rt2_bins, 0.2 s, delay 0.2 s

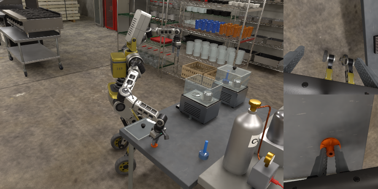R 91 -609 26, -10 16 -98, -84 -54 0, 17. L 513 206 380, 0 0 -100, 0 -100 0, 110. Base. Camera -296 -1702 998, 22 86 -47, 97 -23 4

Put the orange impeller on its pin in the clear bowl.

0 140 136 150 128 128 128 235 128 128 128 128 128 128 0 128 128 128
